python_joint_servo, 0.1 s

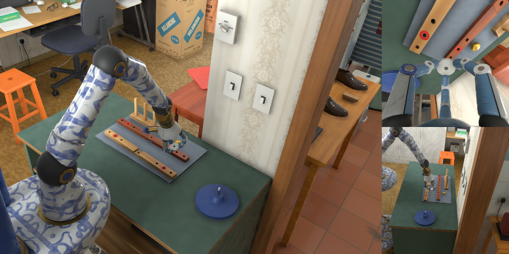R joints 6 32 1 113 -2 17 -11, 559 -40 123, 31 -2 -95, 94 14 30, 34, tips 0 -24 147, 22 13 146, -22 13 147. Torso joints 580. Base. Camera -348 -728 1114, 65 44 -61, 61 -79 8
arm.servo_j([0.098, 0.556, 0.022, 1.976, -0.031, 0.297, -0.192])
arm.gripper.move(0.034)
arm.move_thumb(0.000, -0.024, 0.147)
arm.move_index(0.022, 0.013, 0.146)
arm.move_middle(-0.022, 0.013, 0.147)
torso.move(0.580)
base.move(0.000, 0.000, 0.000)

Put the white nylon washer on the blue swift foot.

arm.servo_j([0.204, 0.546, 0.022, 1.962, -0.049, 0.322, -0.269])
arm.gripper.move(0.019)
arm.move_thumb(0.000, -0.020, 0.145)
arm.move_index(0.017, 0.011, 0.145)
arm.move_middle(-0.017, 0.010, 0.145)
